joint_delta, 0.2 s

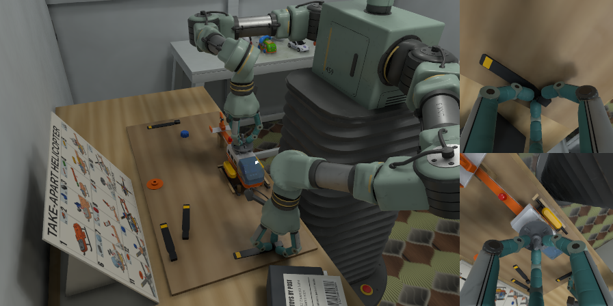R joints 88 17 -88 114 -126 111 136, 390 -11 138, -3 1 -100, -27 96 2, 20, tips 0 -20 146, 17 10 146, -12 7 144. L joints 89 54 -115 118 -130 77 -73, 425 275 11, 8 -1 -100, -50 -86 -3, 15, tips 0 18 133, 11 -6 130, -13 -9 133. Torso joints 355. Base. Camera 734 745 686, -31 -75 -58, -93 37 2

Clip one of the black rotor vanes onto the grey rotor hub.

R516499511501515512497505t500500500i501500500m495503502 L500500500500500500500485t500497498i500500500m503504498 B500500500
